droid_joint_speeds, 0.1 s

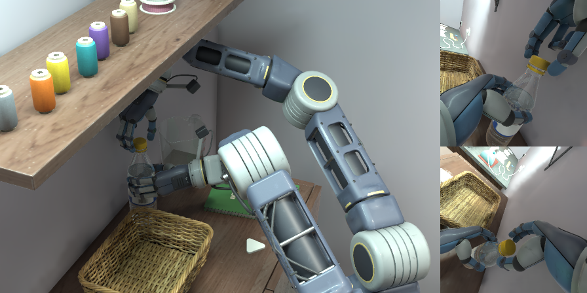R joints 49 59 92 62 -34 81 -50, 758 -178 1017, -1 0 -100, 35 94 0, 44, tips 13 11 104, 20 68 105, 5 67 105, -8 34 55. L joints -26 45 31 94 74 -84 31, 759 -178 928, 93 -22 -28, -22 -97 1, 53, tips 13 -7 104, 18 -72 105, 4 -73 105, -10 -73 102. Torso joints 383. Camera 176 841 1755, 31 -78 -54, -93 -38 2

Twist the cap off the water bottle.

[0.48, -0.52, -0.14, 0.93, -0.42, -1.16, 1.82, 0.45, 0.000, 0.000, 0.000, 0.000, 0.000, 0.000, 0.000, 0.000, 0.000, 0.000, 0.000, 0.000, 0.00, 0.00, 0.00, 0.00, 0.00, 0.00, -0.01, 0.53, 0.000, 0.000, 0.000, 0.000, 0.000, 0.000, 0.000, 0.000, 0.000, 0.000, 0.000, 0.000, -0.004]
